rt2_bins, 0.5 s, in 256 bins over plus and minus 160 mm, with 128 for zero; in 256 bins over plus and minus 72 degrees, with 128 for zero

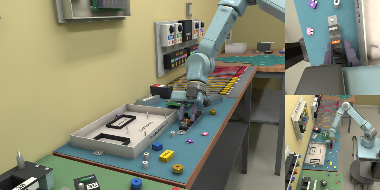R 491 64 24, -1 59 -81, 100 0 -2, 28. Base. Camera 230 855 342, 47 -84 -27, -88 -47 -6

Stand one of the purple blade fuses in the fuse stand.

0 126 128 139 128 129 127 158 128 128 128
